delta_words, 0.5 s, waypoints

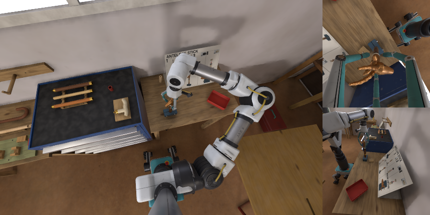R 66 711 304, 0 100 0, -79 0 -61, 47, tips 0 -30 199, 26 15 199, -26 15 199. Base. Camera 1710, 0 93 36, 100 0 0

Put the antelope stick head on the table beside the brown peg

R down 1 tipaway 0 close 4t500503500i497499500m503498500 B500500500
